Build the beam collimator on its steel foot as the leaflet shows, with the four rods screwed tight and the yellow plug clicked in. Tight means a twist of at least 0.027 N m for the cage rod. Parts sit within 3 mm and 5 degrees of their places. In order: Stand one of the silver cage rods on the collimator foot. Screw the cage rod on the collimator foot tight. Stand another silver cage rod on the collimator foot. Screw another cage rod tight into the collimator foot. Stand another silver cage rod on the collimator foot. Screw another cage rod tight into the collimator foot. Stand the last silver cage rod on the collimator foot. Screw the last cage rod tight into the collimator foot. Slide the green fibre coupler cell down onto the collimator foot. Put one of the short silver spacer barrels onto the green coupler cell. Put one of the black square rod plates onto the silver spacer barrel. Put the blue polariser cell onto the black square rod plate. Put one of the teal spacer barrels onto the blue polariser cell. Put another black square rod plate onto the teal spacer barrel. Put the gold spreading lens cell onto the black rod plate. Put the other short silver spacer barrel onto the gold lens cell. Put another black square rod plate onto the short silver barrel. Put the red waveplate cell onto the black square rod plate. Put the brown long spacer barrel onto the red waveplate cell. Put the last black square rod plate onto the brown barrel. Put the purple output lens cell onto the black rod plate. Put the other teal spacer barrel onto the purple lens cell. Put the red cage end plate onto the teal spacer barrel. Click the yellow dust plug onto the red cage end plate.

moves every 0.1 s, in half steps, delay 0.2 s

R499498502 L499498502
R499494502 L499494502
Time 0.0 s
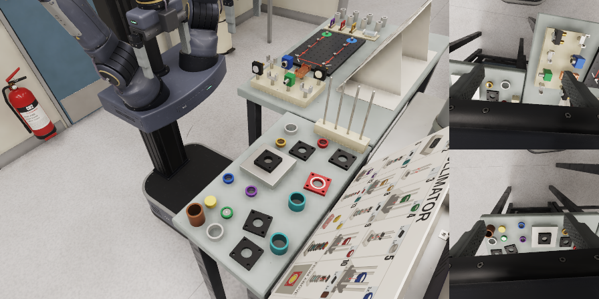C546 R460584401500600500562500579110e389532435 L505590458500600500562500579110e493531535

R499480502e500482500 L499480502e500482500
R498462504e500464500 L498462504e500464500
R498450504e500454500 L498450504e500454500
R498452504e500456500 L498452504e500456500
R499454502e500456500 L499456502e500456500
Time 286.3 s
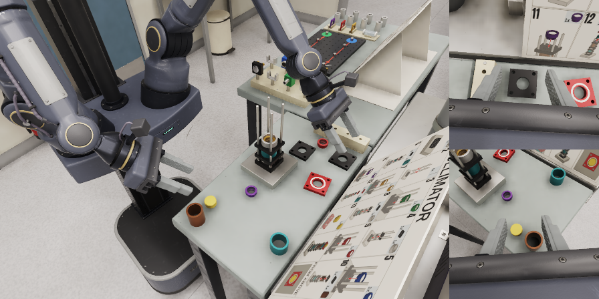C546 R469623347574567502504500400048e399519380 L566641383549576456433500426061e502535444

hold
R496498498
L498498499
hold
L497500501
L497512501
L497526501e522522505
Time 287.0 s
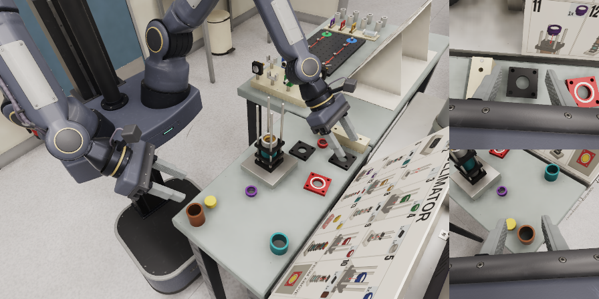C546 R466623344573568503504500400048e397519378 L566644383549576456433500426061e506538446

L497536501e528530505
L496536500
L497528501
L497524501
L498514499
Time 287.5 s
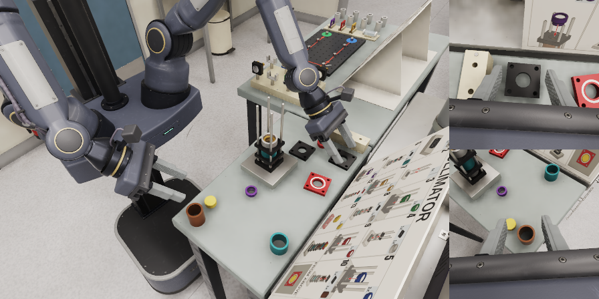C546 R466623344573568503504500400048e397519378 L566651383549576456433500426061e511544448

L497510501
hold
hold
hold
L497498501500500500460
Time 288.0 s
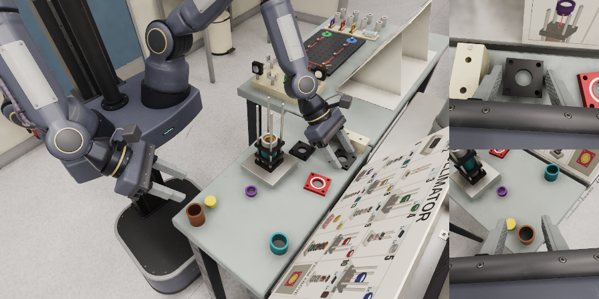C546 R466623344573568503504500400048e397519378 L566655383549576456433500426061e514547449

L497498501500500500460
L497498501500500500460
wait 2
L499498502500500500460
L498498499500500500490
L498498499500500500490
L497498501500500500490
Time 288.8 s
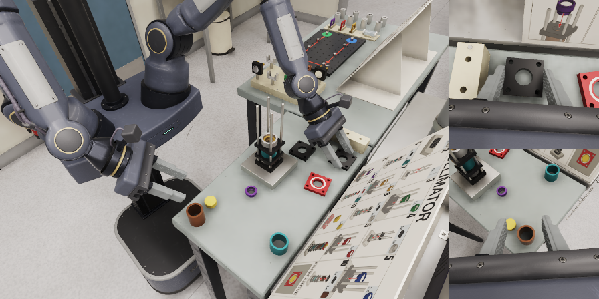C546 R466623344573568503504500400048e397519378 L566655383549576456433500426053e514547449

hold
L497498501
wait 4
L497480501
L496458505
R497498501 L488438519
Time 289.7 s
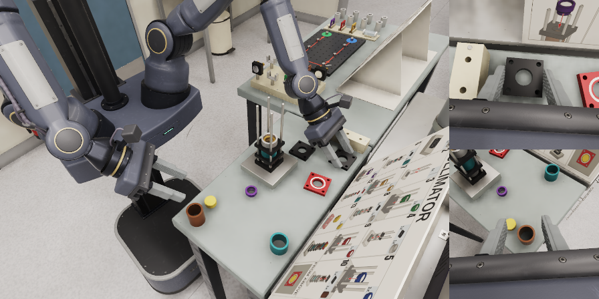C546 R466623344573568503504500400048e397519378 L566655383548576456433500426053e514547449

L477430534
L468422550
L462426558500502500500
L460426563
L460428563
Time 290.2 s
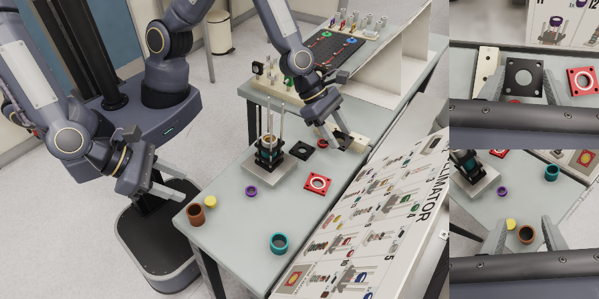C546 R467623344573568503504500400048e397519378 L562639389548576456433500426053e502534453

L461438551
L463454536
L463458530
L463462526
L466468518
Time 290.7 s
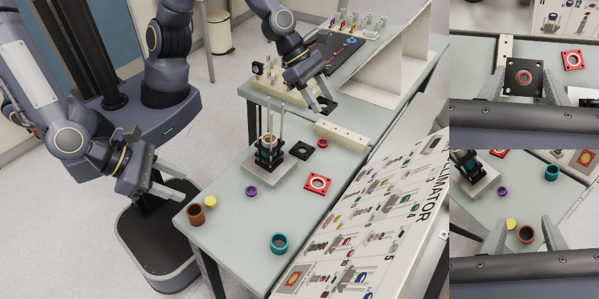C546 R466623344573568503504500400048e397519378 L552623403548576455432500426053e482520462

L468472515
L469474511
L469474511
L467474512
L465474511
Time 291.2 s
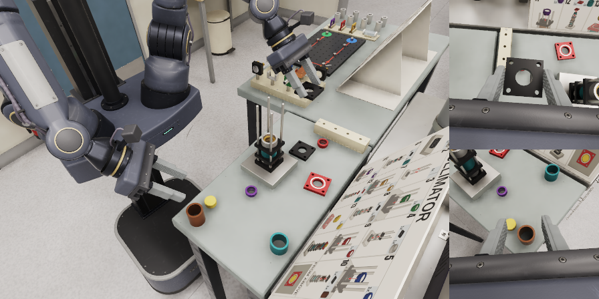C546 R467623344573568503504500400048e397519378 L543614408548576455432500426053e468516466

L465474511501502498500
L465472511
L467472512
L454468502e417498469
L429464487
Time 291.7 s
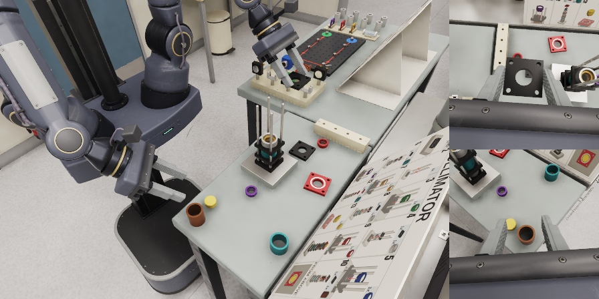C546 R467623344573568503504500400048e397519378 L535608411548576455432500427053e454514468

L412460472
L410464462
L423474450499502502500e407528474
L443488439e455516488
L462496436e484506491
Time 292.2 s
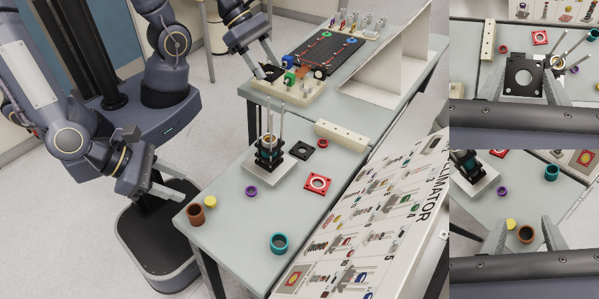C546 R466623344573568503504500400048e397519378 L516598407548575455432501427053e424517459

L474498443500502500500e499502491
L480498459e504500495
L487498475e503498497
L494498489e504498500
L497498497e504498502
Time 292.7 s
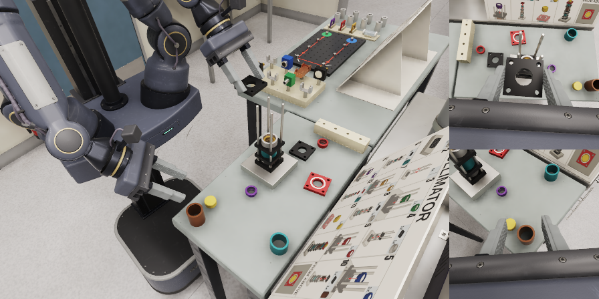C546 R466623343573568503504500400048e397519378 L506597392547576455431500428053e418520456

hold
hold
L513500490e511498479
L527502477e525498461
L538502466e538496455
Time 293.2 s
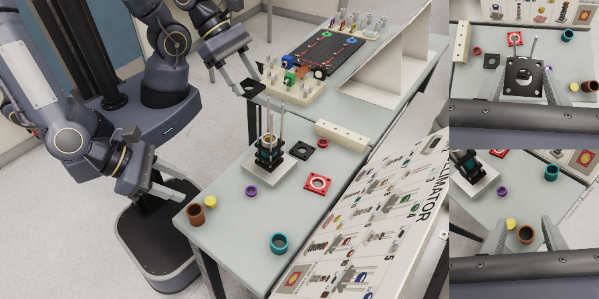C546 R466623343573568503504500400048e397519378 L505597390547576455431500428053e418519456

L538502466
L534504471
L524506480500502500500
L513506490
L506506496
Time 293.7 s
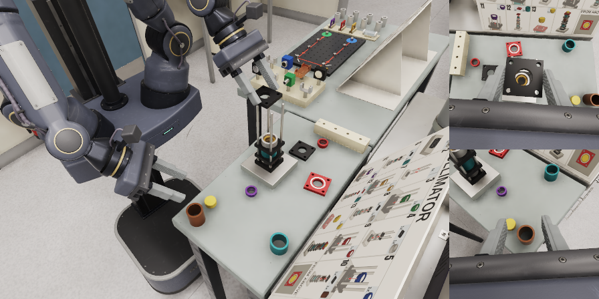C546 R466623343573568503504500400048e397519378 L514598382547576455431500428053e427518445

L500504500
hold
hold
hold
hold
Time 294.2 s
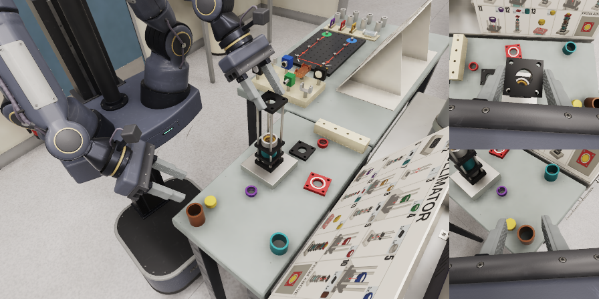C546 R466623343573568503504500400048e397519378 L516600380547576455430500429053e431518443

hold
L499502502
L499506502
L498506504
L498506504
L499498502
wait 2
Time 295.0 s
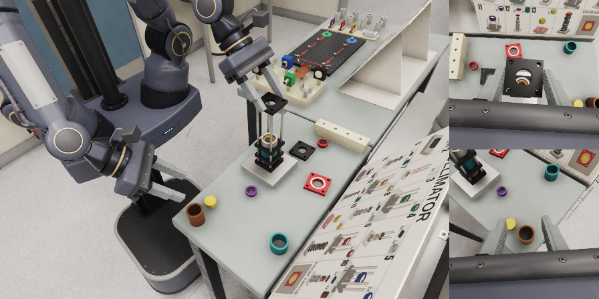C546 R466623344573568503504500400048e397519378 L516601380547576455430500428053e432518443

hold
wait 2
L497494501
L497492501
L499492502
hold
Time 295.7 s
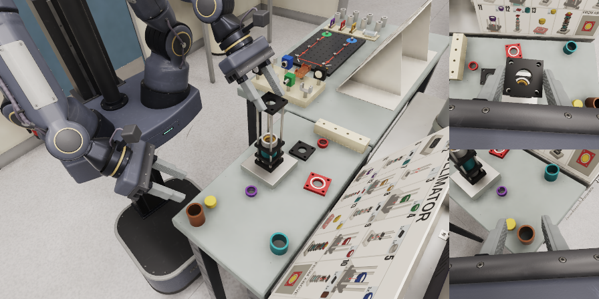C546 R466623343573568503504500400048e397519378 L516601380546576455430500428053e431518443

hold
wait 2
L499500502
L499502502
L499506502
L497506503
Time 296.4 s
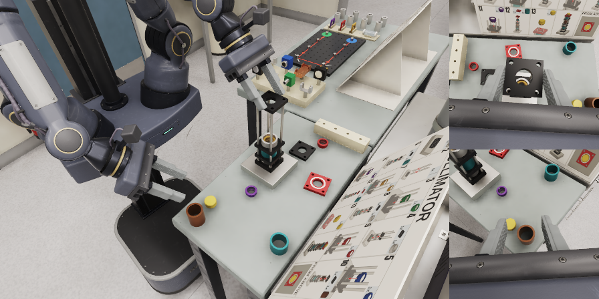C546 R466623343573568503504500400048e397519378 L516600380547576455430500429053e431518443

L497506503
L500498500
hold
L499494502
hold
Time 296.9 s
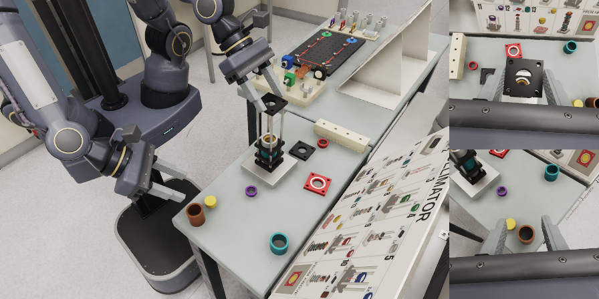C546 R466623343573568503504500400048e397519378 L516601380546576455430500428053e431518443

hold
hold
L497494501
L497492501
L499492502
hold
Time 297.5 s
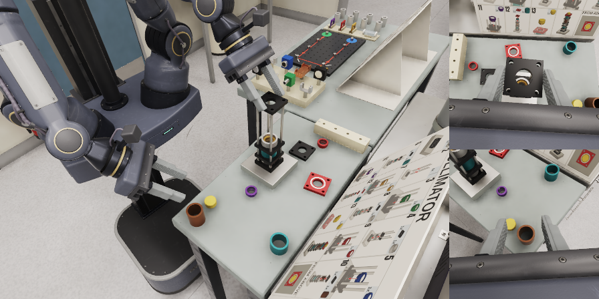C546 R466623343573568503504500400048e397519378 L516600380546576455430500429053e431518443

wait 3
L498500504
L498504504
L497506501
L499506502
L499506502
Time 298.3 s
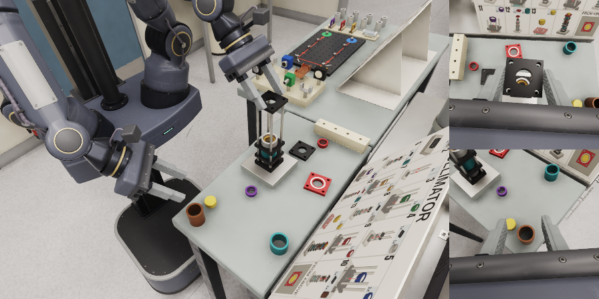C546 R466623343573568503504500400048e397519378 L516600380546576455430500429053e431518443

L499498502
hold
hold
hold
hold
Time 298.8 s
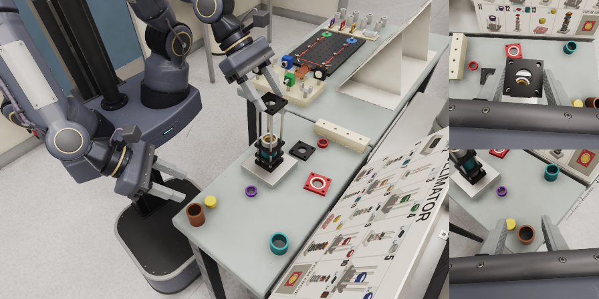C546 R466623343573568503504500400048e397519378 L516601380546576455430500428053e431518443

hold
L498494504
L498492504
hold
L499496502
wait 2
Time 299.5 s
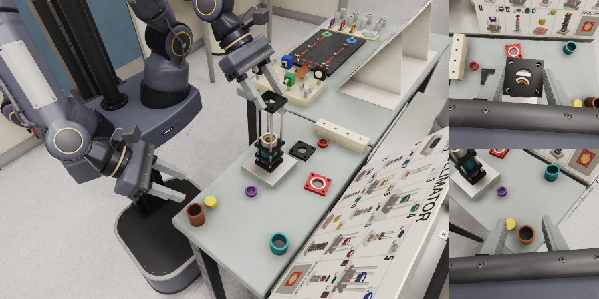C546 R466623343573568503504500400048e397519378 L516600380547576455430500429053e430518443

hold
L500500500
hold
hold
hold
hold
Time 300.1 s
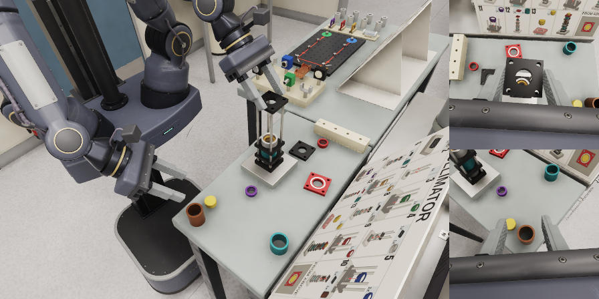C546 R466623343573568503504500400048e397519378 L516600380547576455430500428053e431518443

hold
L498500504
L498504504
L499506502
L499506502
L499498502
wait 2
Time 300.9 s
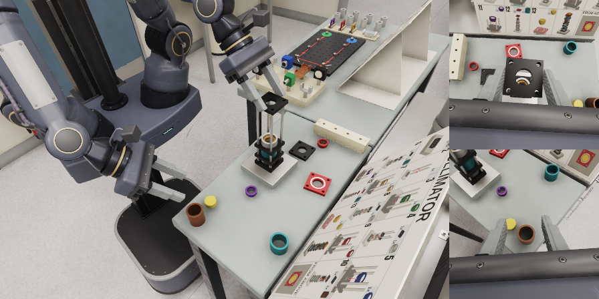C546 R466623344573568503504500400048e397519378 L516601380547576454430500428053e431518443

hold
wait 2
L497496501
L497494501
L497494501
hold
